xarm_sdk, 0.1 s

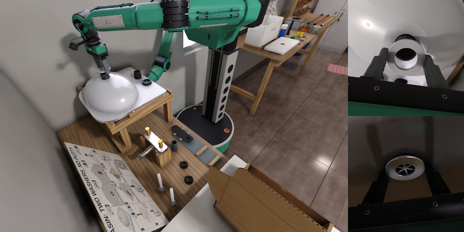R 694 -121 293, 44 6 90, 13 -99 0, 62. L 687 -124 371, 0 0 -100, 15 -99 0, 59. Base. Camera 879 667 751, -43 -56 -70, -76 65 -5
right.set_servo_cartesian([693.8, -121.1, 292.8, 0.0, -26.3, -172.5])
right.set_gripper_position(479)
left.set_servo_cartesian([686.6, -124.4, 371.1, -179.7, 0.1, 8.4])
left.set_gripper_position(454)
base.move(0.0, 0.0, 0.0)

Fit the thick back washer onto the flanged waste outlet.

right.set_servo_cartesian([694.2, -121.8, 297.2, -0.1, -26.1, -172.6])
right.set_gripper_position(385)
left.set_servo_cartesian([688.5, -122.7, 367.0, -179.7, 0.0, 8.4])
left.set_gripper_position(445)
